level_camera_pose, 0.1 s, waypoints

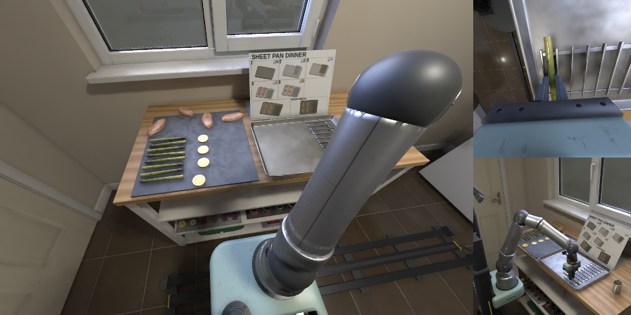R 447 485 408, 0 100 0, -14 0 99, 13. Base. Head -8 51. Camera 518, 0 77 63, 100 0 0
R612621352500600500486500599013 B500500500 E500500

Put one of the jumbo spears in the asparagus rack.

R612622352500600500486500599023 B500501500 E504500
